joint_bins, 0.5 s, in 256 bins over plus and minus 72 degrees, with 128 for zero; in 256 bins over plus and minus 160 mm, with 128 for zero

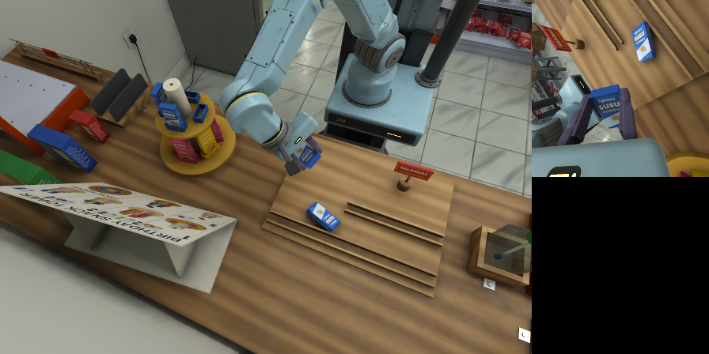R joints 30 30 17 91 -2 91 72, 547 -64 1020, -8 58 -81, 82 -43 -38, 38. Torso joints 457. Base. Camera 887 39 1604, -42 -25 -87, -40 92 -7

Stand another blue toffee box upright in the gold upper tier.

151 118 127 141 158 119 108 103 128 128 128 128
